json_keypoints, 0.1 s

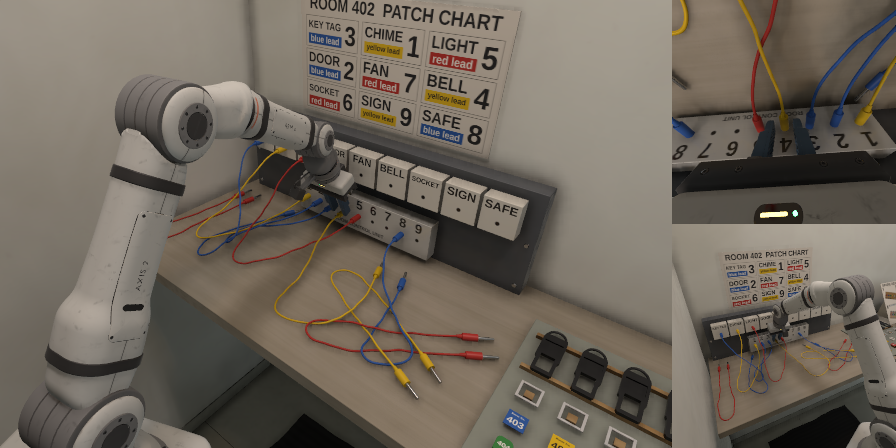R 700 -157 76, 40 -16 -90, 36 93 0, 26. Camera -184 -403 608, 81 23 -53, 29 -96 2
{"arm": {"points": [651.9, -137.9, 184.3, 691.5, -177.9, 75.9, 708.2, -135.4, 75.9]}}

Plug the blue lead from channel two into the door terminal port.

{"arm": {"points": [642.1, -120.2, 229.0, 685.1, -150.2, 120.6, 693.2, -131.9, 120.6]}}
